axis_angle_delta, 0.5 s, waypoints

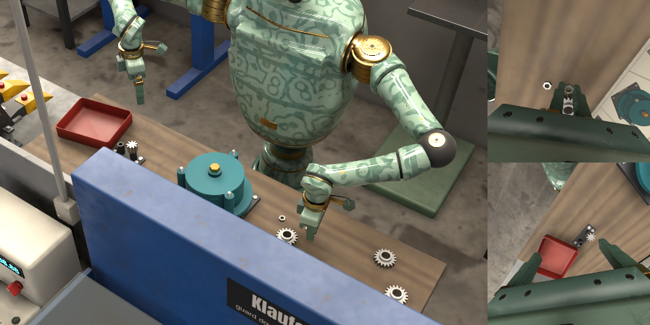R 334 -346 218, 0 0 -100, 62 78 0, 110. L 389 286 45, -1 1 -100, 99 17 0, 16. Base. Camera 1424 693 1404, -60 -37 -71, -54 84 3

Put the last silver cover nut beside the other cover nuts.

right position: 0.0 0.0 0.0
left position: -0.1 0.3 -3.1; rotation: -0.09 0.19 -0.98 0.6; gripper: 2.9
base: 0.0 0.0 0.0
